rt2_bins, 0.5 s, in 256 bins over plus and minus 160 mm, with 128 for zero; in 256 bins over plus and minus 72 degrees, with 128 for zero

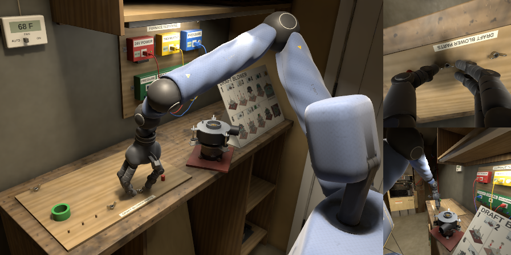R 651 15 34, 17 0 -99, 29 96 5, 36, tips 0 -30 176, 15 28 178, -15 29 178. Base. Camera -30 583 654, 58 -70 -42, -76 -65 4

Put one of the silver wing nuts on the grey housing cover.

0 128 128 128 128 128 128 233 128 133 126 128 124 126 128 124 126 128 128 128
